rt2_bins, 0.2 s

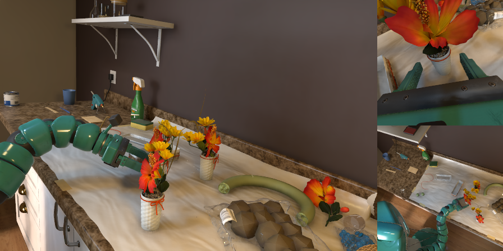R 671 195 64, 91 16 -38, 18 -98 1, 82. Camera 823 -552 380, -6 97 -25, 99 9 9

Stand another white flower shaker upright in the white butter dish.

0 143 131 125 128 128 127 72
